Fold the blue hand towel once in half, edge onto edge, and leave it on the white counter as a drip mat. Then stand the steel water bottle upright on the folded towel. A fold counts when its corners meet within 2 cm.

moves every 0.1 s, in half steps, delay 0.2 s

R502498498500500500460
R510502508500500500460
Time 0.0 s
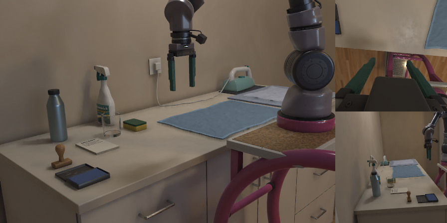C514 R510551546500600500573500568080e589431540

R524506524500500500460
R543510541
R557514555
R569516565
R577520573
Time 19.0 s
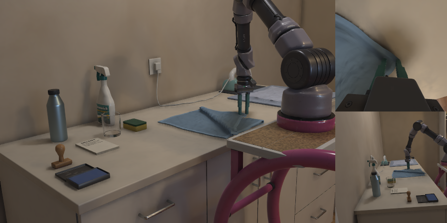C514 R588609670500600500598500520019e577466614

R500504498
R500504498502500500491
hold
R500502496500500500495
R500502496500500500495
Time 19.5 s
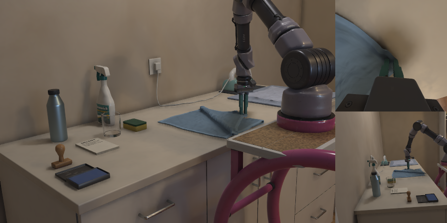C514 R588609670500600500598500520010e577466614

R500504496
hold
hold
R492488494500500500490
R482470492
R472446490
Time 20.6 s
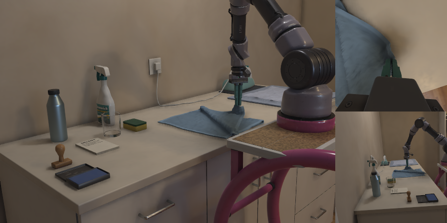C514 R579595668500600501598500520003e574458604

R412432477
R404446473
R398464471498500500500
R394476469
R392486471
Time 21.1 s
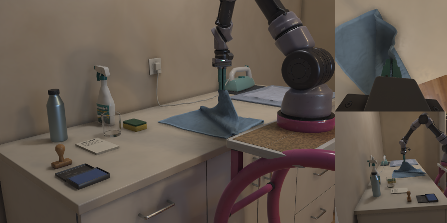C514 R558576663500600501598500520003e568450588

R392490471500500500500e450516473
R396496471
R402500473
R420502479
R436504481
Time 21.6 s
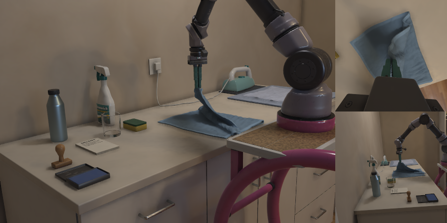C514 R530572656500600499598500520003e556453581

R466502488
hold
hold
R502496498
hold
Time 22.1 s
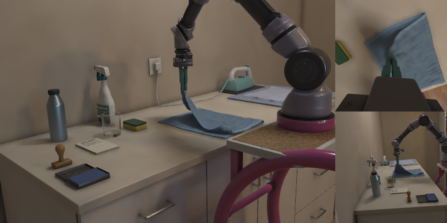C514 R516574653500600500598500520003e550456579

R500496498
R492502496
R478514492
R462528488
R450540489
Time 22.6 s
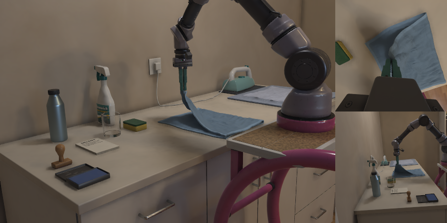C514 R515574653500600499598500520003e550457579

R446552489
R448566493
R456570497
R462566498
R470554500
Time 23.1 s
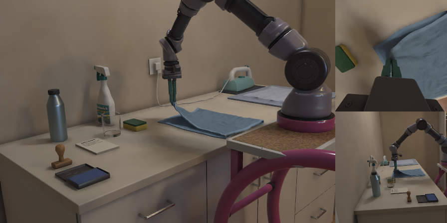C514 R502588651501600499598500520003e540466581

R478542500
R486528498502500500540
R494510498502500500540
R498500498500500500540
R500496498500500500540
